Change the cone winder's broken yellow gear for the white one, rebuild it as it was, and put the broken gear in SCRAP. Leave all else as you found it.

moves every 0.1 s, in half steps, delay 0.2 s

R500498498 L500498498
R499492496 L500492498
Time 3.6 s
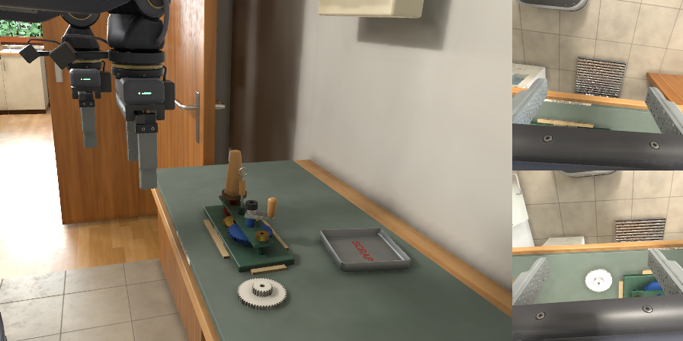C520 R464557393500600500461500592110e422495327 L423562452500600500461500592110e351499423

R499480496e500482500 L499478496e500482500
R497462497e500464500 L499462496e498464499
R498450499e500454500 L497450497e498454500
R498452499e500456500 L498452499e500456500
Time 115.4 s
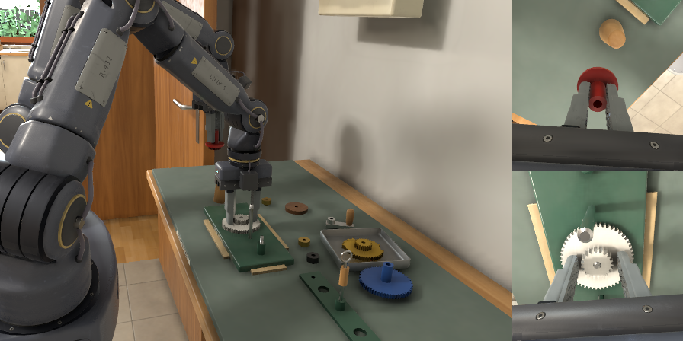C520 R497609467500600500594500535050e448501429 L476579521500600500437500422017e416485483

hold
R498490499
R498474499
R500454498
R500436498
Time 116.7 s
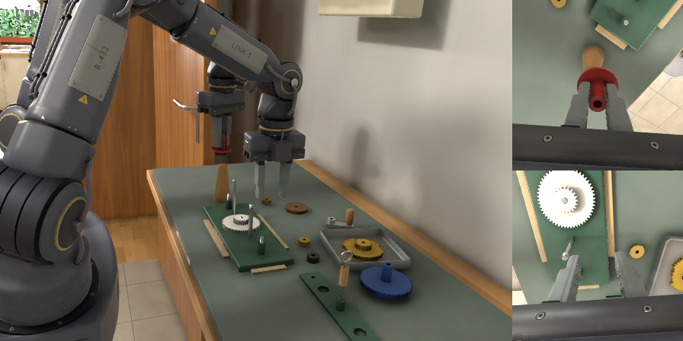C520 R516588453500600501594500535038e456494416 L483578502500600500435500424017e418485476

R583498437 L532508413
R583500437 L525512428500504498500
R583504437 L518514448500504498500
R583506437 L511518468
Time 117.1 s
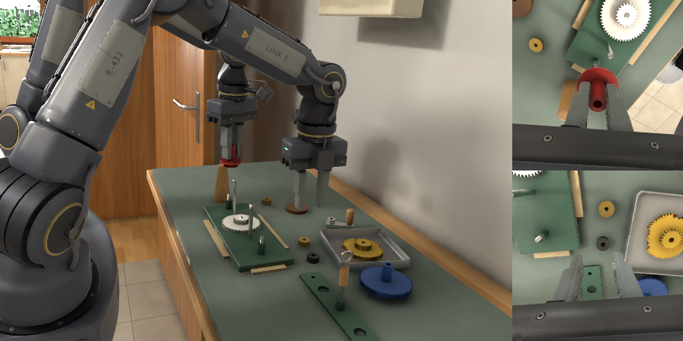C520 R533588439500600500594500535032e467497412 L490580484500600500432500427017e422486469

R583512437 L504516484500502500500
R581516438 L500508494
R572520444
R560524454
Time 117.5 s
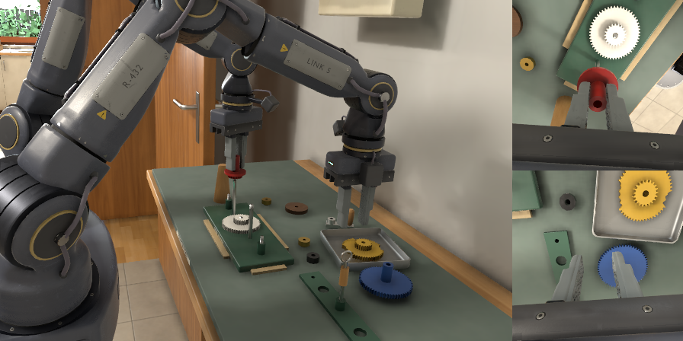C520 R551590426500600500594500535032e480503408 L492583479500600500431500428017e424486466

R543528466
R526530479
R512522489
hold
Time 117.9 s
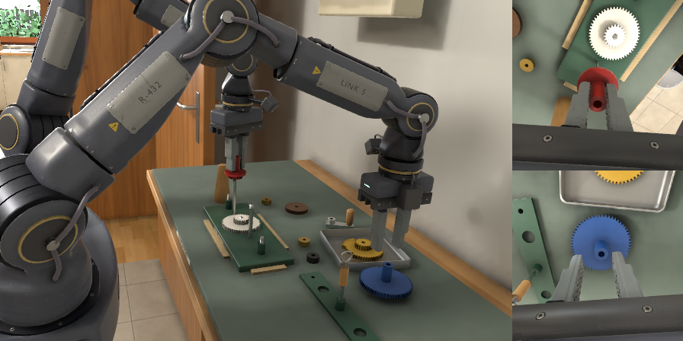C520 R561596418500600500594500535032e489509406 L492583479500600500431500428017e424486466

hold
hold
R498498500
hold
L496500501
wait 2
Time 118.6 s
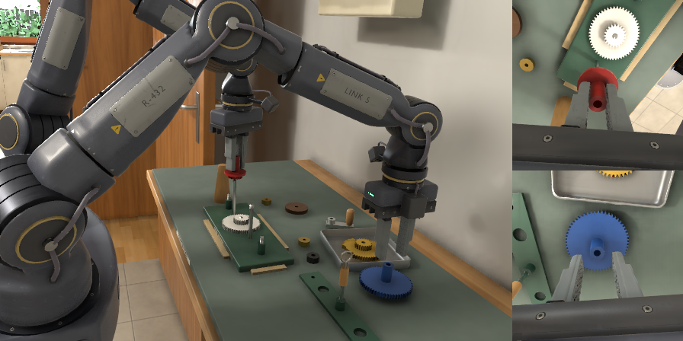C520 R562598418500600500594499535032e490510406 L492583479500600500431500428017e424486466

hold
R498514500 L498500500
R496530501 L498504500
R496542501 L498506500
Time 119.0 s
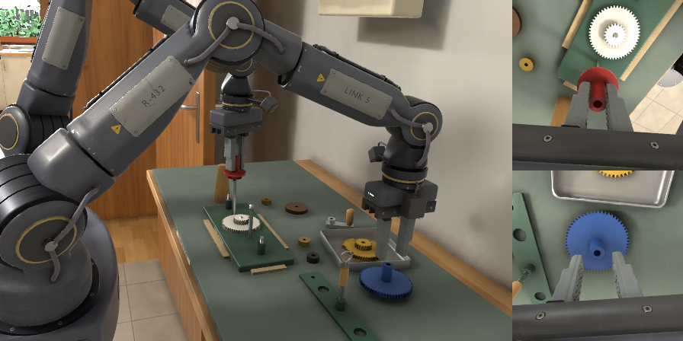C520 R562599418501600500594499535032e490510406 L492583480500600500431500428017e424486467

R498544500e512524515 L498506500
R498536499 L498508500
R498524499 L498510500
R498510500500500500500 L498514500
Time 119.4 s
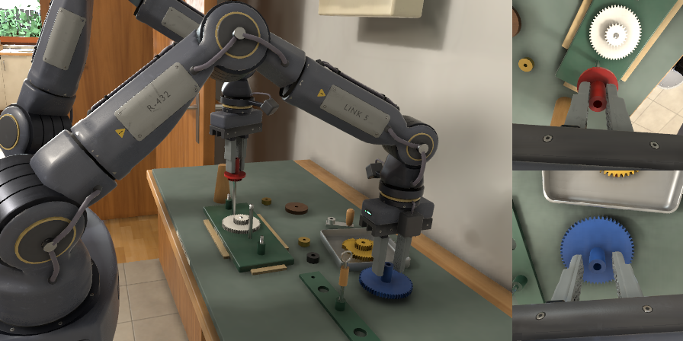C520 R562608418500600500594500535032e492514408 L492585480500600500431499428017e425487466

R498504500 L498516500
L498512500
hold
hold
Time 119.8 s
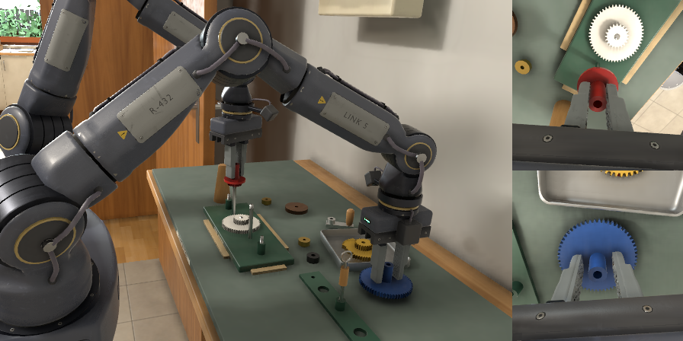C520 R562609418500600500594500535032e492515408 L492588480500600500431500428017e426488466

hold
L498514500
L498532500
L498550500
L498556500
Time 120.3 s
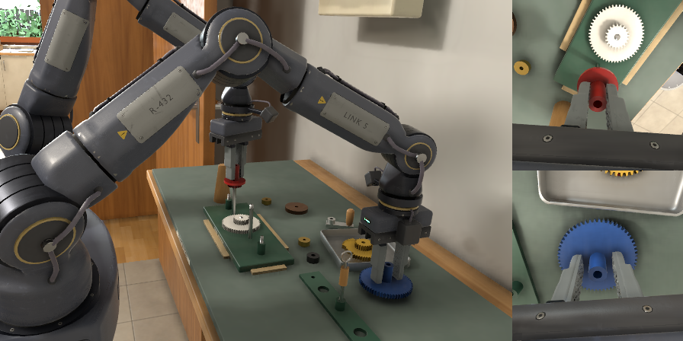C520 R562609418500600500594500535032e492515408 L492590480500600500431500428017e428488466

L498556500
L498548500
L498536500
L498524500
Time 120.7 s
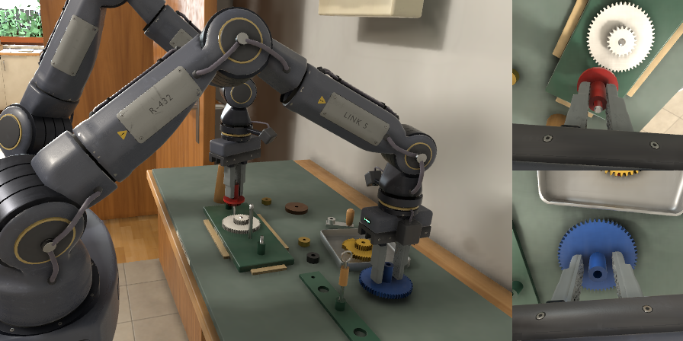C520 R562609418500600500594500535032e492515408 L492601480500600500431500428017e434492466

L498512500
hold
hold
R498498500500500500494 L498500500500500500516
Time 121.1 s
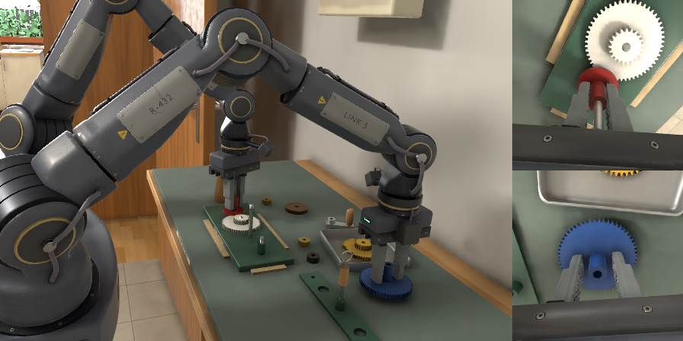C520 R562609418500600500594500535032e492515408 L492606480500600500431500428016e436493466

hold
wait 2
R498498500500500500494
hold
R498498499500500500494
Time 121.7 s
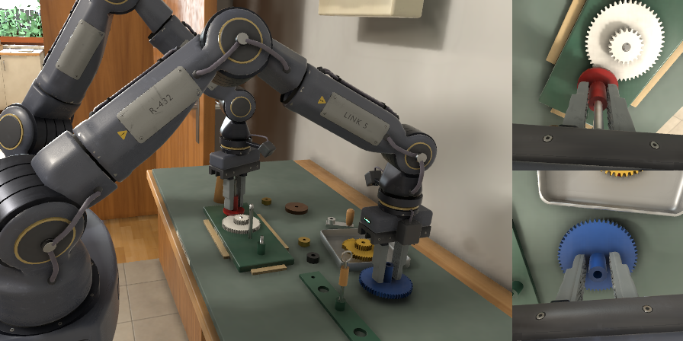C520 R562609418500600500594500535020e492515408 L492606480500600500431500428032e436493466

hold
R498498499500500500494
hold
R498492500 L498492500
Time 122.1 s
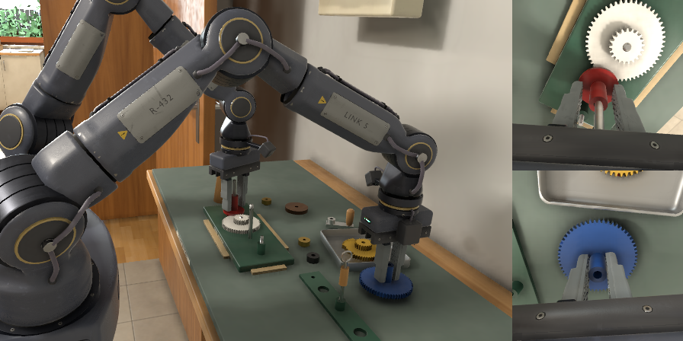C520 R562609418500600500594500535017e492515408 L492606480500600500431500428032e436493466

R498482500 L498480500
R487466505 L498464499
R465454517 L498450499
R440450532 L493442512
R420450543 L482438536
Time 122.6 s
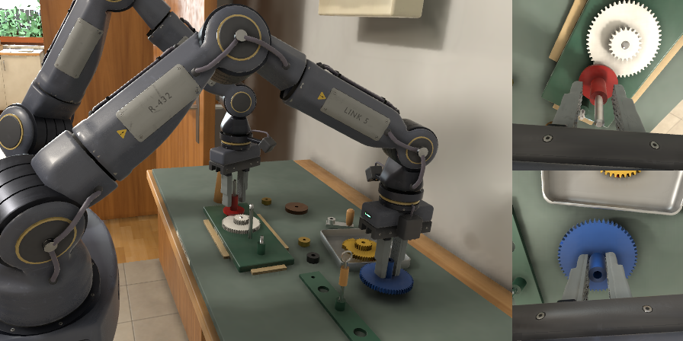C520 R561605419500600500594500535017e489511408 L492601480500600500431500428032e432491466

R411454549 L471442557
R410458550 L465448573
R408462552 L462456584
R406464553 L459464589
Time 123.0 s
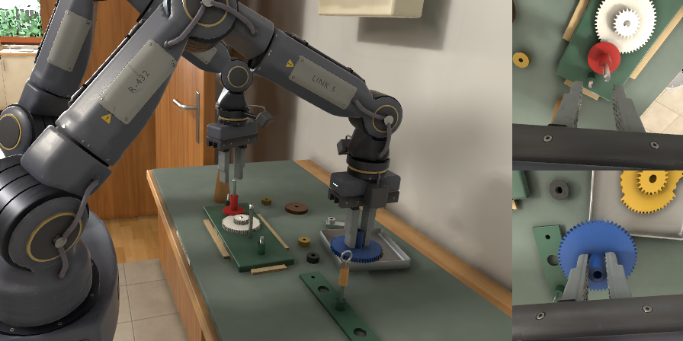C520 R544595428500600500594500535017e474500410 L488589488500600500431500428032e423486471

R406468551 L461476582
R404470551 L465486573
R406472551 L473498556
R413476547 L482510536
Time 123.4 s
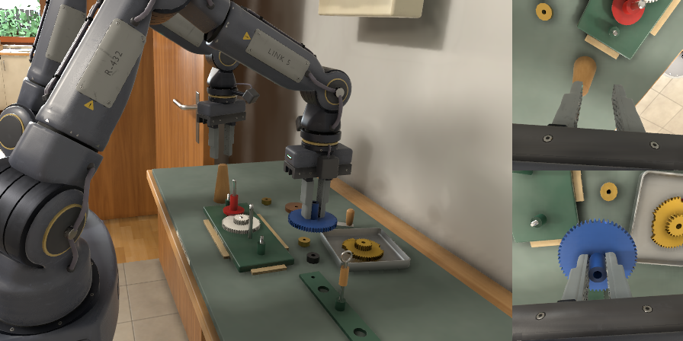C520 R525588439500600500594500535017e459493410 L480582506500600499431500428032e417485479

R424484540 L490512517
R434492533
R449500525
R467506517
